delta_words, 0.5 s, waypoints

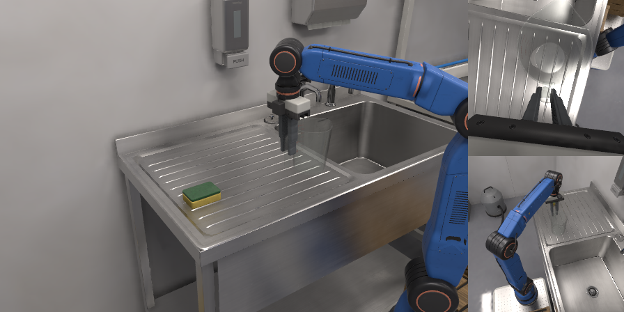R 153 539 1108, 6 100 5, 57 1 -82, 22. Camera 1550, -1 45 89, 100 1 0

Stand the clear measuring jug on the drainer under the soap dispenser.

R up 27 tipaway 0 close 22
